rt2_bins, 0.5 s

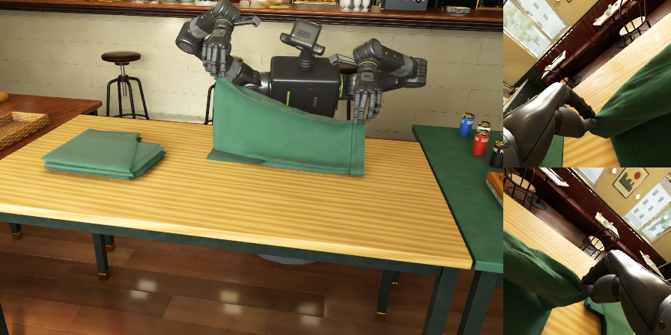R 628 -310 1031, 24 -4 -97, 96 -15 24, 0, tips 12 44 124, 21 46 124, 1 53 128, -12 47 121, -28 49 109. L 746 100 936, 24 -3 -97, -96 16 -25, 0, tips 17 -37 125, 22 -53 126, 8 -50 127, -12 -47 122, -28 -49 109. Base. Camera 1977 -196 1339, -91 -1 -42, -2 100 2

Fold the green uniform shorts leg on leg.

0 150 126 128 128 128 128 255 128 128 128 128 128 128 128 128 128 128 128 128 128 128 128 148 127 128 127 129 130 255 128 128 128 128 128 128 128 128 128 128 128 128 128 128 128 108 134 126
